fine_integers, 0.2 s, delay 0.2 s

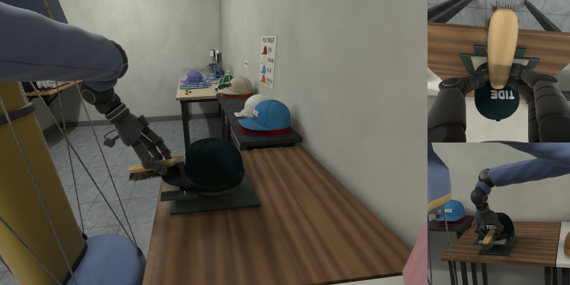R 519 -139 127, 49 9 -87, -17 99 0, 31, tips 0 -27 176, 15 26 177, -15 27 178. Base. Camera 722 -715 469, -7 90 -42, 100 6 -3
51888,-13946,12688,-2233,26095,665,3083,0,-2687,17584,1517,2611,17743,-1517,2681,17767,0,0,0

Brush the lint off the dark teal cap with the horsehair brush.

51654,-11784,12339,-2368,26057,-113,1609,0,223,16375,1517,409,16944,-1517,563,17013,0,-10,-9
